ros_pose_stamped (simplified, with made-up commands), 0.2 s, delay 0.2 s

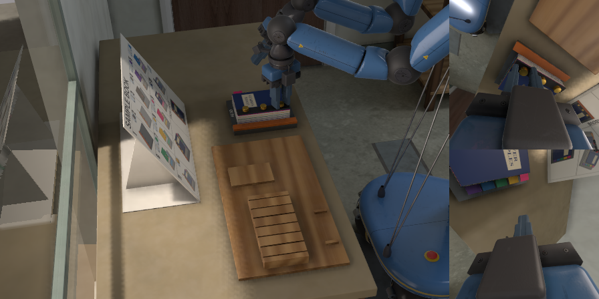R 603 -168 109, 64 6 -76, 77 0 64, 0. L 566 9 75, 0 0 -100, 92 38 0, 25. Base. Camera 877 1413 1109, -8 -76 -64, -99 14 -5
right_pose: {position: {x: 0.6031, y: -0.1680, z: 0.1086}, orientation: {x: 0.658, y: 0.670, z: 0.261, w: 0.223}}
right_gripper: {position: 0.0000}
left_pose: {position: {x: 0.5662, y: 0.0091, z: 0.0753}, orientation: {x: -0.556, y: -0.831, z: -0.001, w: 0.001}}
left_gripper: {position: 0.0247}
base: {forward: 0.0000, left: 0.0000, turn_left: 0.000}

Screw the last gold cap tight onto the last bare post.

right_pose: {position: {x: 0.6029, y: -0.1680, z: 0.1086}, orientation: {x: 0.658, y: 0.670, z: 0.261, w: 0.223}}
left_pose: {position: {x: 0.5658, y: 0.0087, z: 0.0747}, orientation: {x: -0.329, y: -0.944, z: -0.002, w: 0.000}}
left_gripper: {position: 0.0000}
base: {forward: 0.0000, left: -0.0001, turn_left: 0.000}
